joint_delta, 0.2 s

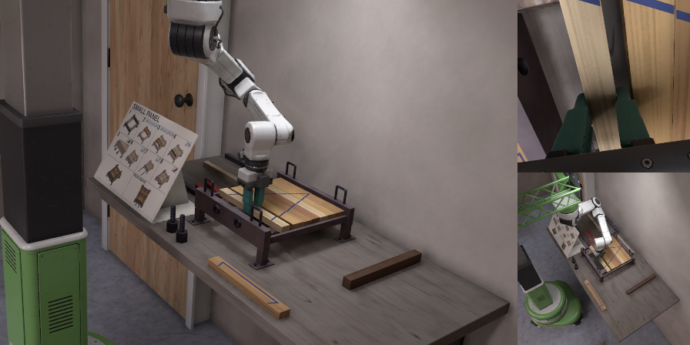R joints -36 67 130 130 -46 -79 -17, 487 -121 95, 0 0 -100, 100 0 0, 28. Torso joints 598. Base. Camera -605 -1427 842, 60 72 -35, 78 -62 8

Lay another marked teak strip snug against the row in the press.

R503497502496503500501515 B500500500
